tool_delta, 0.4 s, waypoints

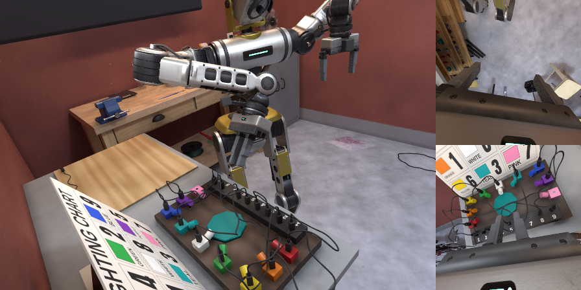R -4 359 578, -45 76 -47, -56 17 81, 22. L 377 265 908, 0 100 0, 93 0 36, 110. Base. Camera 524, -7 47 88, 99 15 0

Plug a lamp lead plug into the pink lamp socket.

R572567545505479543504 L500500500500500500500 B500500500
